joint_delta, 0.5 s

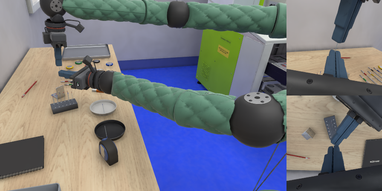R joints 89 31 -78 48 81 -93 0, 1071 -382 214, 9 2 -100, -28 96 0, 0. L joints 80 -6 -95 53 -24 -30 -70, 1063 -376 170, 85 -53 0, -53 -85 0, 0. Torso joints 667. Camera 936 464 541, -20 -84 -51, -98 22 2

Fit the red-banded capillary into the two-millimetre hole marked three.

R500500500499500499500502 L501499499499507501496542
